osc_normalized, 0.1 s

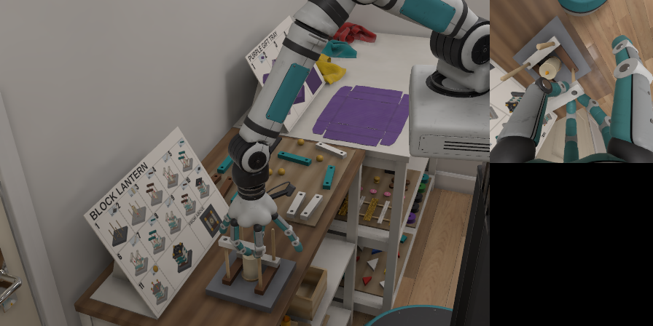R 486 337 158, 0 0 -100, 20 98 0, 21, tips 0 -19 147, 93 -30 143, 11 14 147, -11 14 147, -94 -30 143. Base. Camera 230 1394 1074, 21 -82 -54, -98 -22 -5

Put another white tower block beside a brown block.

[0.000, -0.003, -0.068, 0.000, 0.000, 0.000, 0.92, 0.000, 0.000, 0.000, 0.000, 0.000, 0.000, 0.000, 0.000, 0.000, 0.000, 0.000, 0.000, 0.000, 0.000, 0.000, 0.000, 0.000, 0.000]
